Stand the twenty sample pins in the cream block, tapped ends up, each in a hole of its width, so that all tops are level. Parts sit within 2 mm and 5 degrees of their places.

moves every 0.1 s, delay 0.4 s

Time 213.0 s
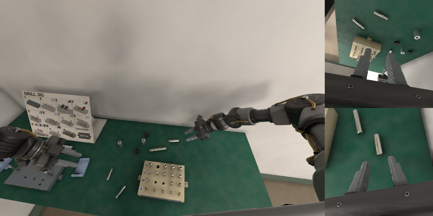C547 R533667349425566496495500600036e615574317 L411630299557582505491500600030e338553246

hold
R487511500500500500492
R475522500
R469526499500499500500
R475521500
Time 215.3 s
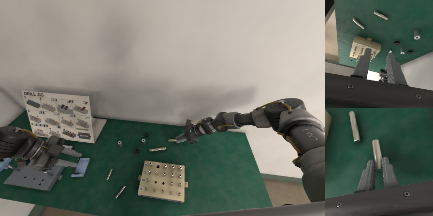C547 R519673347426567495496503600015e605580321 L411630299557582505491500600030e338553246

R478481467464523467500
R478484466466524464500
R478487467470524462500
R478490467474524459500
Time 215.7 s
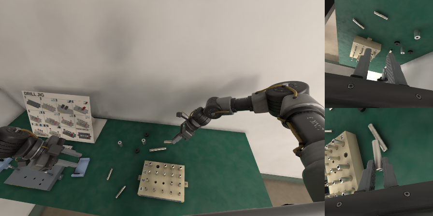C547 R511658335442578475524545586015e597567328 L411630299557582505491500600030e338553246

R478493468478524458500
R478497469482522458500
R480502472486519462500
R484508478491512474500
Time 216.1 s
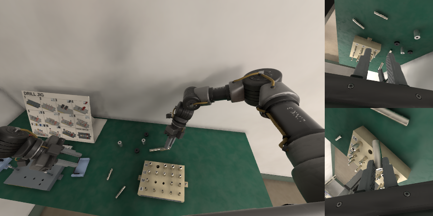C547 R502652323469582453571553546015e575562335 L411630299557582505491500600030e338553246

R489512485496507486500
R495509492
hold
hold
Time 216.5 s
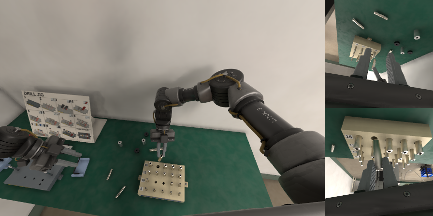C547 R495650311497578437599512511015e548564335 L411630299557582505491500600030e339553246

hold
hold
R500501500
R500503501
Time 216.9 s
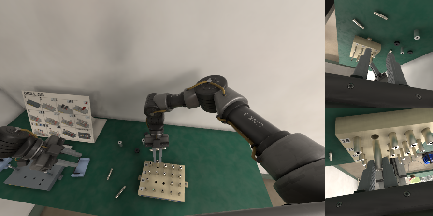C547 R491654307503575434600500504015e540568332 L411630299557582505491500600030e339553246

R500505501
R500506500
R500506499
R500506500
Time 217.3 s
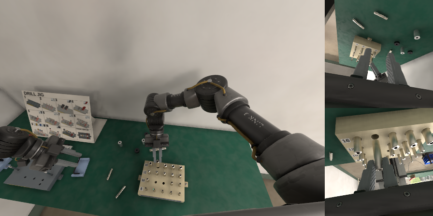C547 R492654307503576435600500504015e540568333 L411630299557582505491500600030e339553246

R500505500
R500505500
R500506500
R500506500
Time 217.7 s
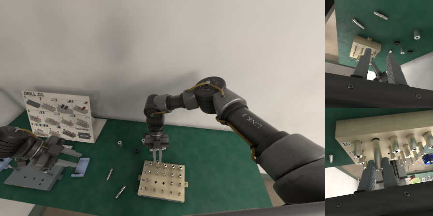C547 R491656307503575434600500504015e539569332 L411630299557582505491500600030e338553246

R500506500
R500505500
R500505500
R500505500
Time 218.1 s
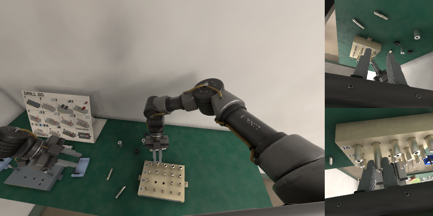C547 R491658307503575434600500504015e538571332 L411630299557582505491500600030e338553246

R500506500
R500506500
R500506500
R500505500
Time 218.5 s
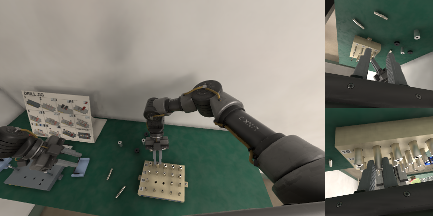C547 R491661307503575434600500504015e537572331 L411630299557582505491500600030e338553246

R500504500
hold
hold
R500501500500500500510
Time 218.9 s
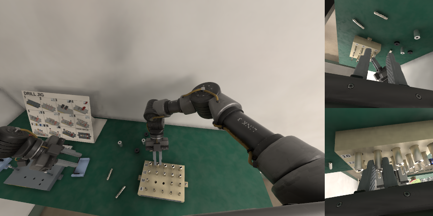C547 R491663307503575434600500504015e536574330 L411630299557582505491500600030e339553246

R500501500500500500507
hold
hold
R500499501
R500490504
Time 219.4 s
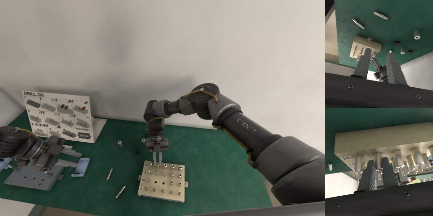C547 R491664307503575434600500504015e536574330 L411630299557582505491500600030e338553246

R502480507
R508474507501498504500
R518475505503494510500
R532476505508487520500e564475515
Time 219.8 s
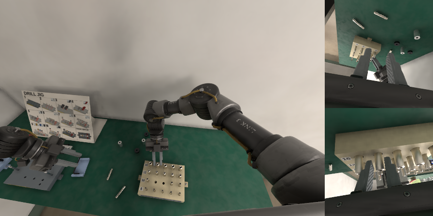C547 R491664307503575434600500504022e536574330 L411630299557582505491500600030e339553246

R543476504512481529508e583472512
R549477503516477534500
R550480502518475535500
R551483502520474533500
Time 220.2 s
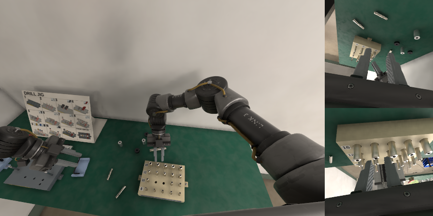C547 R494656310501577436600506508022e544568333 L411630299557582505491500600030e339553246

R551484502522473530500
R554485502525473528500
R554485501526473526500
R557486501528474524500
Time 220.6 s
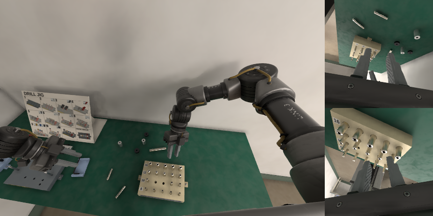C547 R509648311486584448586536535030e578558335 L411630299557582505491500600030e338553246

R557485501529474521500
R557485501528477517500e568495427
R556485501526479514500e556496424
R552486501522483510500e545499429
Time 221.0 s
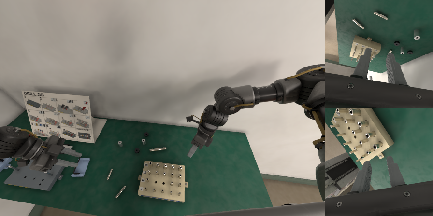C547 R533641312463588469542545579030e613552322 L411630299557582505491500600030e339553246

R547487500517487508500e533501436
R536489501510493504500
R525492500
R512496500
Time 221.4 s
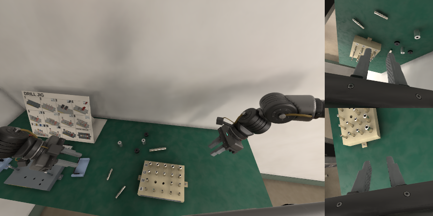C547 R555635313448585488505516599030e641551294 L411630299557582505491500600030e338553246

hold
R500500501
hold
hold
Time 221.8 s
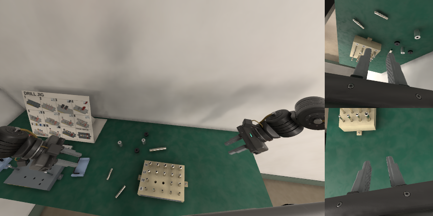C547 R570630313443582496492499600030e651551274 L411629299557582505491500600030e338553246

B496500500
B486500500
B471500500
B457500500
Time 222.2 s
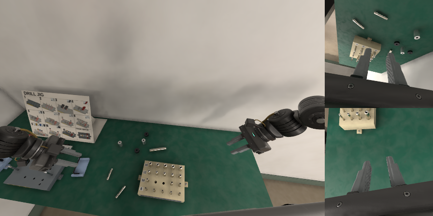C547 R572630313443582495492500600030e651551273 L411630299557582505491500600030e339553246

B446500501
B439500501
B438500501
B441500500
